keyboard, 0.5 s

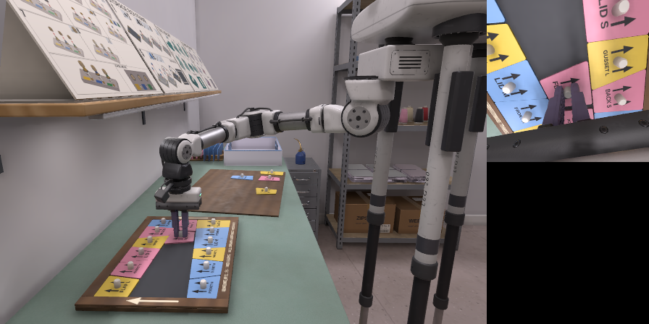R -170 377 766, 0 100 0, -100 0 4, 12. Base. Camera 410, 0 23 97, 100 1 0

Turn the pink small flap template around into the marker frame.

> f1 w11 x12
